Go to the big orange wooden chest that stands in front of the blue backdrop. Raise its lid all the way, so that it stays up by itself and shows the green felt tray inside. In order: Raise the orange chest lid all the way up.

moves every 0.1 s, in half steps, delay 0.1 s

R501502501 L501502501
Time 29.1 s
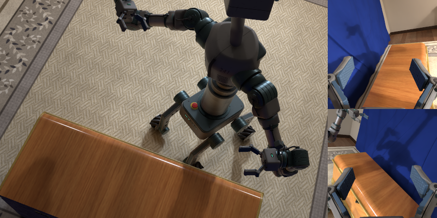C563 R504835504541507409419458460096e500906573 L605847372400507497499534594096e674920394

B500499504
B500497516
L501500504 B500495531
B500492545
B500490556
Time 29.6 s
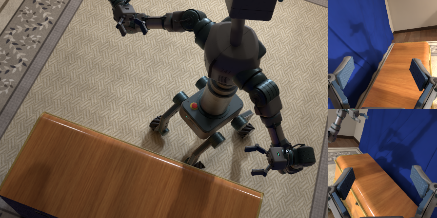C563 R504835495549508413422458453096e493906564 L616847373401507488491533594096e683920400

R500502506 B500488564
B500487568
B500488569
B500489566
B500490559
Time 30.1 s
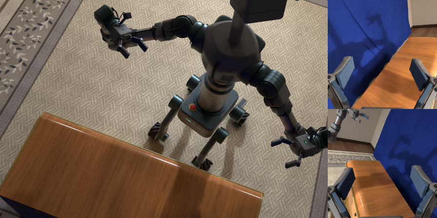C563 R507835471569507428437458435096e480906535 L647847381407507463468534588096e705920424

B500491548
B500494535
B500497520
hold
hold
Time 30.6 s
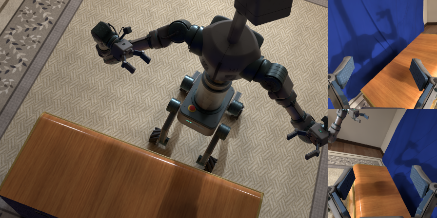C563 R511835460577507436445458428096e477906521 L660847387412507453458534584096e712920436

hold
hold
R500512494507504501500
R497524483514506503500
R495536476521510504500
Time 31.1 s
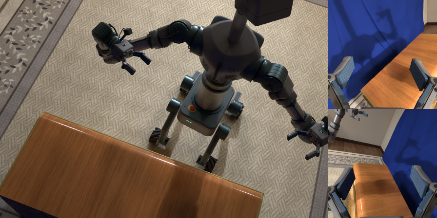C563 R511836459575510435443461428096e477906522 L660847387412507453458533584096e712920436

R494546472528514505500
R493550470531516505500
R493552470533516504500
R494556472533516504500
R494556475533518507500
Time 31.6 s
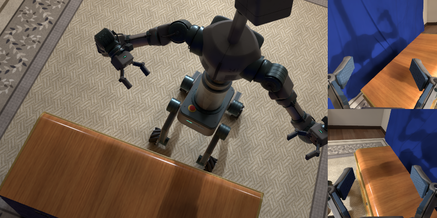C563 R509849450566532432435479427096e474902528 L660847387412507453458533584096e712920436

R494558477531520505500
R493560479530520504500
R493562482531520502500
R493564485531522502500
R493570487530524501500
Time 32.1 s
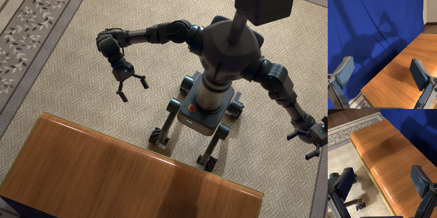C563 R507865444552554434423498437096e472896532 L660847387412507453458533584096e712920436

R493574490528524500500
R493578493527524498500e503508506
R491586497525526497500
R492594503521530493500
R493600507515532490500
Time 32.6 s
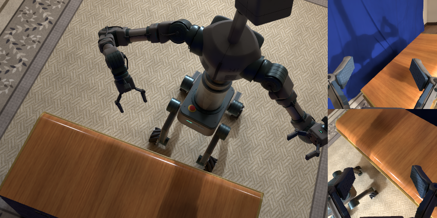C563 R505890441538570440409516462096e473898539 L660847387412507453458533584096e712920436

R493604513513530487500
R490606519510530484500
R490606521508532483500
R492606526507532484500e528526555
R493604527505532483500
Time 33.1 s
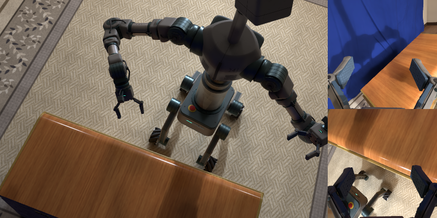C563 R503919445530571436406533492096e480904557 L660847387412507453458533584096e712920436

R492600528504532482500
R492594528501532482500
R495590526495530482500
R495584523494530480500
R493578521491530480500
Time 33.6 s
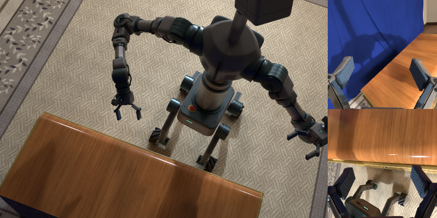C563 R501942451524565428414549516096e490912569 L660847387412507453458533584096e712920436

R495572520488528480500
R495570520487528479500
R495566517487528479500
R495562514487526479500
R495560511484526479500
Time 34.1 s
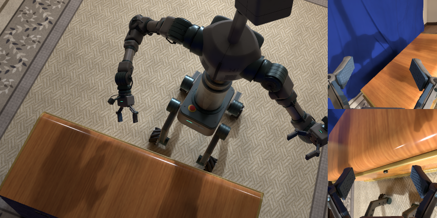C563 R499962456514551415435569531096e512926579 L660847387412507453458533584096e712920436

R495558511484526479486
R494554509484526479500
R493552507483524480472
R494552506481524479500
R494552506481524479482
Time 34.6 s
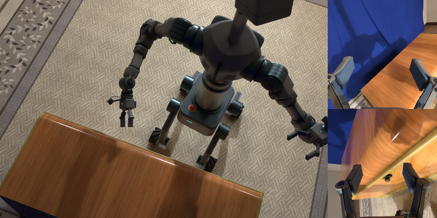C563 R498976458501534406459586531068e529936578 L660847387412507453458533584096e712920436

R493550504480524480500
R493548502480524480480
R493548499478524479500
R494546497478524479500
R494544497480522480500
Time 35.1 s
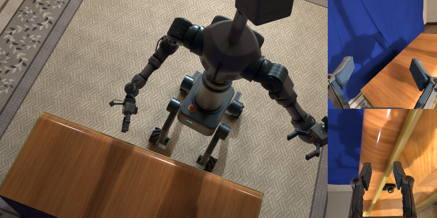C563 R495989458484516403482597519040e554948563 L660847387412507453458533584096e712920436

R493544496479522482500
R494540494480520483500
R494534494481516485500
R496526496486512489500
R497518497490510493500
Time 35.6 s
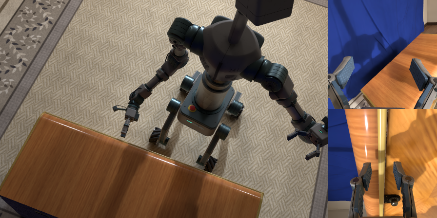C563 R493998457469501405498600502040e563952547 L660847387412507453458533584096e712920436

R499510499
hold
hold
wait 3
R500504503
hold
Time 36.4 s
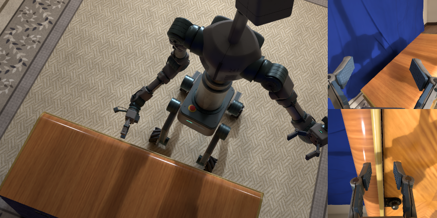C563 R493999456467500406499600500040e563953545 L660847387412507453458533584096e712920436

hold
hold
R494498486
R490492473
R488492469
R490494470
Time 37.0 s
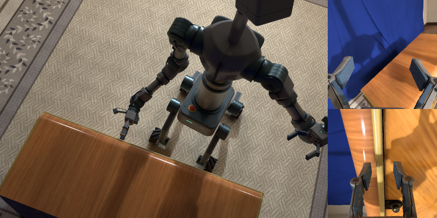C563 R492999453467500406500600500040e562953543 L660847387412507453458533584096e712920436

R491498477
R494500486
R498502493
hold
hold
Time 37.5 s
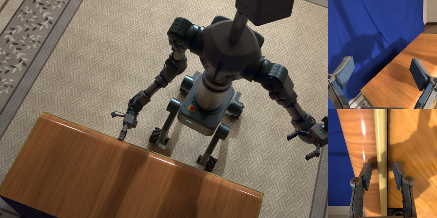C563 R490998448467500406500600500040e560954540 L660847387412507453458533584096e712920436

R499502501499500499460
hold
hold
hold
hold
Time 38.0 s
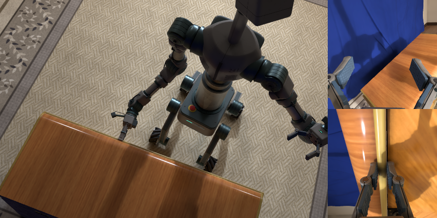C563 R490997448467500406500600499016e560954540 L660847387412507453458533584096e712920436

hold
R499502501
R499494501503500500500
R499482501507500498500
R497462500507500498500e508494535
R496438499507500498500e499490550
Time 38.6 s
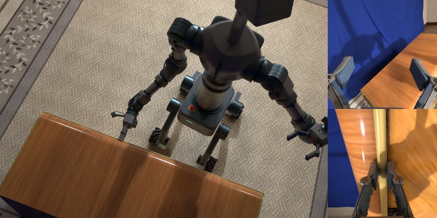C563 R490997448467505406502600505016e561953544 L659848386412507453458533584096e712920436

R493408496508500500500
R490392493510500498500
R487398490506500500500
R487408487501498501500
R486414486501498501500
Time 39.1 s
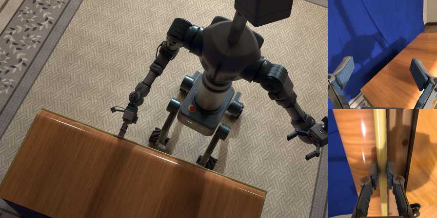C563 R491981446467520408508598519016e539945566 L660847387412507453458533584096e712920436

R484410482504498501500
R481394473508498500500e305394489
R477378466513498498500
R474372458514500497500
R471372452514502497500
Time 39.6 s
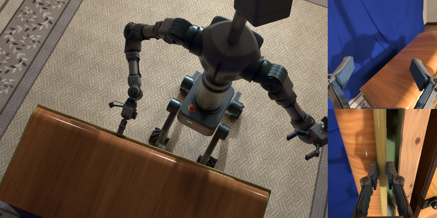C563 R490961442470536412513593534016e492917565 L659847387412507453458534584096e712920436

R470374445514502497500
R467378440514502497500
R465382435514502497500
R462386430514502497500
R461390426513502498500
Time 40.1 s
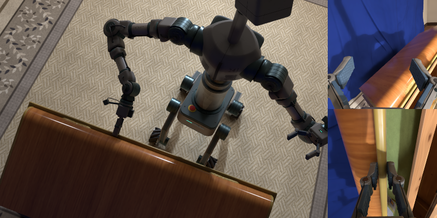C563 R486937432474556421519583553016e478903551 L660847387412507453458534584096e712920436

R459396424513502498500
R458402420513502498500
R458408417508502500500
R459414416508502500500
R459422416506502500500
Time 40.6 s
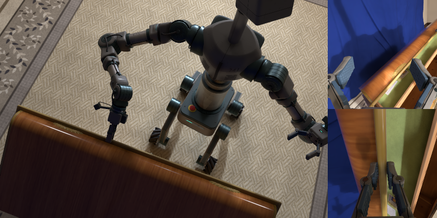C563 R480913415478572434524569568016e474899525 L660847387412507453458533584096e712920436

R459430416501502501500
R461438420501502501500
R462446424500502503500
R465452427499502504500
R467460434497502503500
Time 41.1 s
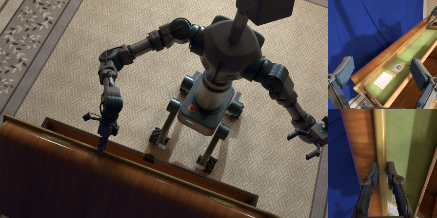C563 R472895392481579442526561575017e479887493 L660847387412507453458533584096e712920436

R469468440497502503500
R472476451
R477482461
R480488469497502503500
R483492478
